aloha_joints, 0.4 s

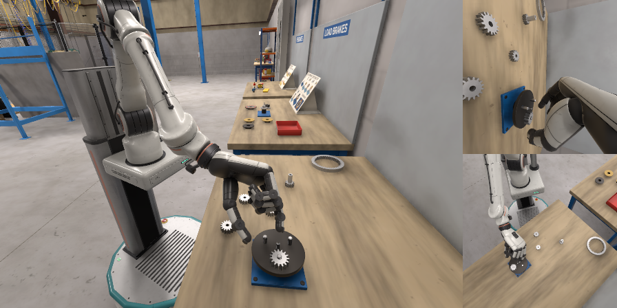R joints 21 16 120 -59 -28 -6, 699 -168 108, 57 -48 -67, 62 78 -2, 37, tips 22 26 176, 22 108 178, 9 61 105, -14 58 91, -30 56 83. Torso joints 512. Base. Camera 832 -486 470, -49 75 -45, 85 52 -5
[0.363, 0.281, 2.097, -1.035, -0.495, -0.113, 0.27, 0.022, 0.026, 0.176, 0.022, 0.108, 0.178, 0.009, 0.061, 0.105, -0.014, 0.058, 0.091, -0.030, 0.056, 0.083, 0.512, 0.000, 0.000, 0.000]

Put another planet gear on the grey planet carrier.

[0.506, 0.178, 2.263, -1.297, -0.824, 0.015, 0.27, 0.021, 0.026, 0.176, 0.022, 0.108, 0.178, 0.009, 0.062, 0.105, -0.014, 0.057, 0.093, -0.030, 0.056, 0.085, 0.512, 0.000, 0.000, 0.000]
